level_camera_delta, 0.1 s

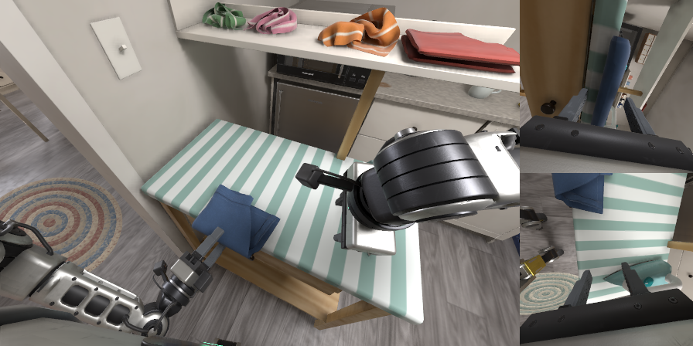R 147 317 167, 7 95 32, 19 -32 93, 54. L -101 489 202, 56 -1 83, 0 -100 0, 66. Base. Head 9 49. Camera 1353, 0 75 66, 100 0 0

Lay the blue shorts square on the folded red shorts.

R500500500 L500489502499500501491 B500500500 E500500
